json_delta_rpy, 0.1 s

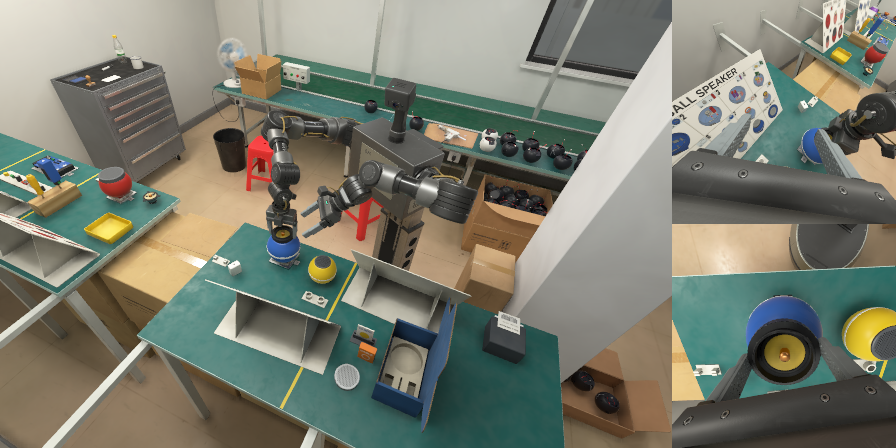R 544 -80 162, 0 0 -100, -64 77 -1, 91. L 563 123 381, 67 -38 -64, -50 -87 0, 88. Base. Camera 1003 799 1140, -47 -56 -68, -80 60 5

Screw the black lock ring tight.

{"right": {"position": {"x": -0.1, "y": 0.0, "z": 0.4}, "rotation": {"roll": -0.2, "pitch": 0.3, "yaw": -6.0}, "grip": 0.95}, "left": {"grip": 0.81}}
